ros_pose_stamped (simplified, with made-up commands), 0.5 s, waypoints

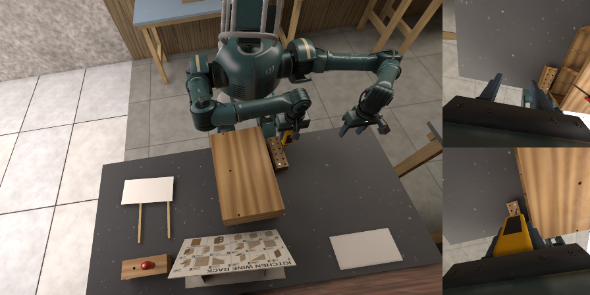R 353 91 322, 1 0 -100, -1 -100 0, 42. L 378 333 313, 1 -2 -100, 1 -100 2, 58. Base. Camera 795 -167 1105, -49 -1 -87, 13 99 -8
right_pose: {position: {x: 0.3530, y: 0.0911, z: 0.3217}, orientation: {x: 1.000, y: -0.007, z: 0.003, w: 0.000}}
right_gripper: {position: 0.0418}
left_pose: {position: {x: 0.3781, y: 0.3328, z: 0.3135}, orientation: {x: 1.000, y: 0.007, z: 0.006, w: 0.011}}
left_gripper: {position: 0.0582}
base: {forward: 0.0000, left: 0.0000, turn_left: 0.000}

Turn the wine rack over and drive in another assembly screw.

right_pose: {position: {x: 0.3487, y: 0.0943, z: 0.2646}, orientation: {x: 1.000, y: -0.002, z: 0.004, w: 0.002}}
right_gripper: {position: 0.0322}
left_pose: {position: {x: 0.3776, y: 0.3325, z: 0.3135}, orientation: {x: 1.000, y: 0.009, z: 0.005, w: 0.013}}
base: {forward: 0.0005, left: 0.0004, turn_left: -0.001}
